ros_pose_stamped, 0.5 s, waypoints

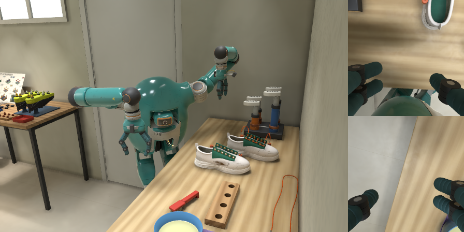R 541 -237 205, 0 1 -100, 39 92 1, 64, tips 0 -41 146, 12 40 147, -12 40 147. L 219 319 307, -2 6 -100, 73 -68 -5, 55, tips 0 37 146, 12 -35 147, -12 -35 147. Base. Camera 1576 -404 710, -90 29 -32, 32 95 -3
right_pose: {position: {x: 0.5407, y: -0.2374, z: 0.2052}, orientation: {x: -0.197, y: -0.980, z: -0.005, w: 0.001}}
right_gripper: {position: 0.0641}
right_thumb: {thumb_x: 0.0000, thumb_y: -0.0412, thumb_z: 0.1457}
right_index: {index_x: 0.0115, index_y: 0.0401, index_z: 0.1470}
right_middle: {middle_x: -0.0115, middle_y: 0.0399, middle_z: 0.1468}
left_pose: {position: {x: 0.2186, y: 0.3194, z: 0.3071}, orientation: {x: -0.917, y: -0.398, z: -0.002, w: 0.030}}
left_gripper: {position: 0.0546}
left_thumb: {thumb_x: 0.0000, thumb_y: 0.0366, thumb_z: 0.1456}
left_index: {index_x: 0.0115, index_y: -0.0353, index_z: 0.1466}
left_middle: {middle_x: -0.0115, middle_y: -0.0349, middle_z: 0.1470}
base: {forward: 0.0000, left: 0.0000, turn_left: 0.000}

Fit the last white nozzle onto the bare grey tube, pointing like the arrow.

right_pose: {position: {x: 0.5406, y: -0.2374, z: 0.2050}, orientation: {x: -0.197, y: -0.980, z: -0.005, w: 0.001}}
right_gripper: {position: 0.0647}
right_thumb: {thumb_x: 0.0000, thumb_y: -0.0415, thumb_z: 0.1457}
right_index: {index_x: 0.0115, index_y: 0.0405, index_z: 0.1470}
right_middle: {middle_x: -0.0115, middle_y: 0.0402, middle_z: 0.1468}
left_pose: {position: {x: 0.2198, y: 0.3194, z: 0.3084}, orientation: {x: -0.917, y: -0.397, z: 0.000, w: 0.027}}
left_gripper: {position: 0.0552}
left_thumb: {thumb_x: 0.0000, thumb_y: 0.0365, thumb_z: 0.1457}
left_index: {index_x: 0.0115, index_y: -0.0349, index_z: 0.1466}
left_middle: {middle_x: -0.0115, middle_y: -0.0353, middle_z: 0.1470}
base: {forward: 0.0002, left: -0.0002, turn_left: 0.000}
